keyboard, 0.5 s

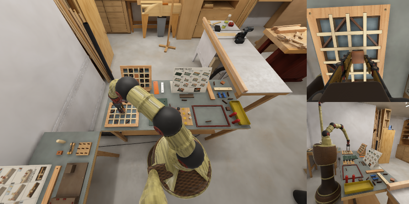R -319 967 462, 0 100 -1, -2 1 100, 44. Base. Camera 1890, 0 87 50, 100 -1 0

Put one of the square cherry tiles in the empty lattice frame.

> a1 f14 s1 x9
